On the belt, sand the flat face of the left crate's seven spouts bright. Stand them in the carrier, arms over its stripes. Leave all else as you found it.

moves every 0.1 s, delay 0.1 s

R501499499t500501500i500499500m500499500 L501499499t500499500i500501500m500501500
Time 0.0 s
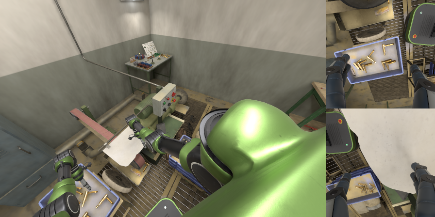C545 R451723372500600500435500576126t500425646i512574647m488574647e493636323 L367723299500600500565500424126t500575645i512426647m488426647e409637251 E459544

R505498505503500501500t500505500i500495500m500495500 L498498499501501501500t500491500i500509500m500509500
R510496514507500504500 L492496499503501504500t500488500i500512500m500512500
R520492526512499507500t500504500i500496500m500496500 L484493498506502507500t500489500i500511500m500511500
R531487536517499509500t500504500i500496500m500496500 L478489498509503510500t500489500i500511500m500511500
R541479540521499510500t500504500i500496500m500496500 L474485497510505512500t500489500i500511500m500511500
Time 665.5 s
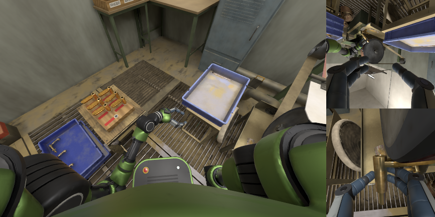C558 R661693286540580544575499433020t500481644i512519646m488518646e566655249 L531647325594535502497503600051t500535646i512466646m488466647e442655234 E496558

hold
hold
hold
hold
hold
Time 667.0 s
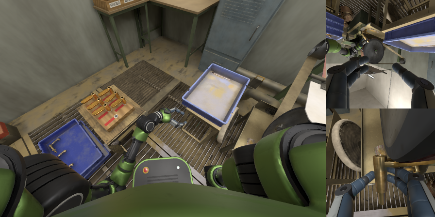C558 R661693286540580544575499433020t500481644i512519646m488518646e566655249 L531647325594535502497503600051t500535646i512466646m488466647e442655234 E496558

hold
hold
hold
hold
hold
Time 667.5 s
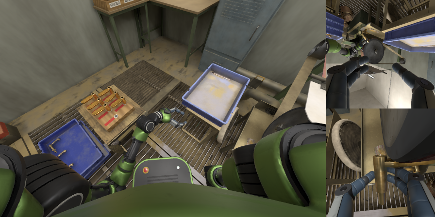C558 R661693286540580544575499433020t500481644i512519646m488518646e566655249 L531647325594535502497503600051t500535646i512466646m488466647e442655234 E496558

hold
hold
hold
hold
hold
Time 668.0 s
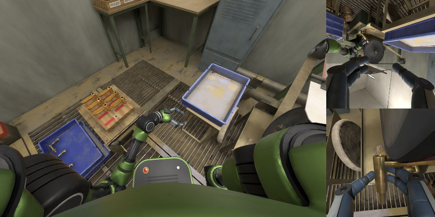C558 R661693286540580544575499433020t500481644i512519646m488518646e566655249 L531647325594535502497503600051t500535646i512466646m488466647e442655234 E496558

hold
hold
hold
hold
hold
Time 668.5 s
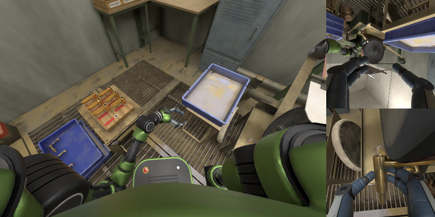C558 R661693286540580544575499433020t500481644i512519646m488518646e566655249 L531647325594535502497503600051t500535646i512466646m488466647e442655234 E496558

hold
hold
hold
hold
Rt500528487i500471485
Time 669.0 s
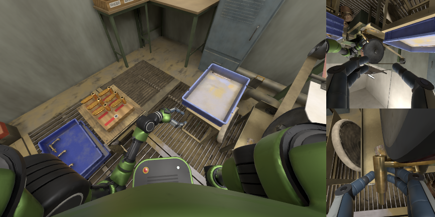C558 R661693286540580544575499433020t500481644i512519646m488518646e566655249 L531647325594535502497503600051t500535646i512466646m488466647e442655234 E496558

hold
hold
hold
hold
hold
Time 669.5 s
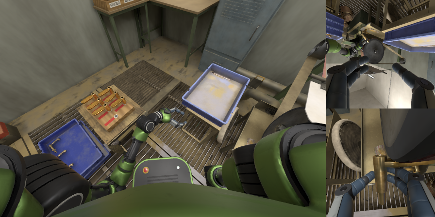C558 R661693286540580544575499433020t500481644i512519646m488518646e566655249 L531647325594535502497503600051t500535646i512466646m488466647e442655234 E496558

hold
hold
hold
hold
hold
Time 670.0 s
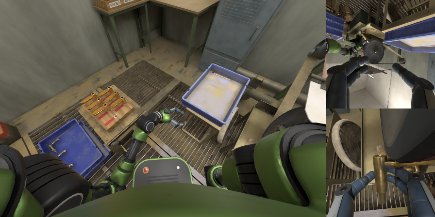C558 R661693286540580544575499433020t500481644i512519646m488518646e566655249 L531647325594535502497503600051t500535646i512466646m488466647e442655234 E496558

R499495499
R498493498
R498491497
R497491497
R497491497
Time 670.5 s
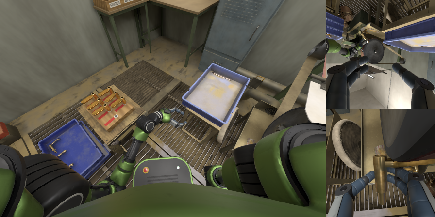C558 R660693286540581544575499433020t500481644i512519646m488518646e565655249 L531647325594535502497503600051t500535646i512466646m488466647e442655234 E496558

R497491497
R497491496
R498491496
R498492497
hold
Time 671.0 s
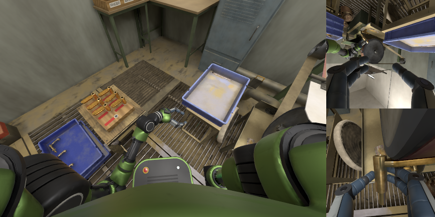C558 R659690285540580544575499434020t500481644i512519646m488518646e565655249 L531647325594535502497503600051t500535646i512466646m488466647e442655234 E496558

hold
hold
hold
hold
hold
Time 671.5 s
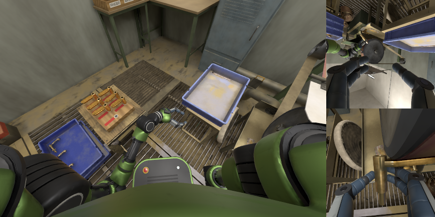C558 R659690284540581544575499433020t500481644i512519647m488518646e565655249 L531647325594535502497503600051t500535646i512466646m488466647e442655234 E496558

hold
hold
hold
hold
hold
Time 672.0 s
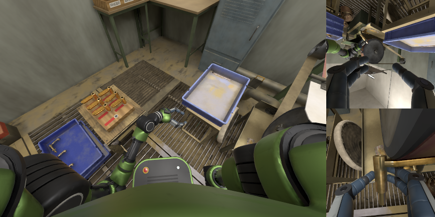C558 R659690284540581544575499433020t500481644i512519647m488518646e565655249 L531647325594535502497503600051t500535646i512466646m488466647e442655234 E496558

R500497500
R500498500
hold
R500498500
hold
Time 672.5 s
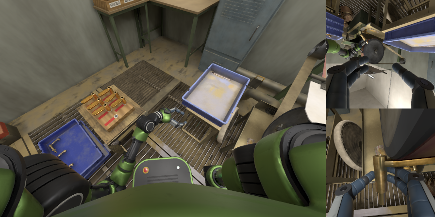C558 R659690285540581544575499433020t500481644i512519646m488518646e565655249 L531647325594535502497503600051t500535646i512466646m488466647e442655234 E496558

hold
hold
hold
hold
hold
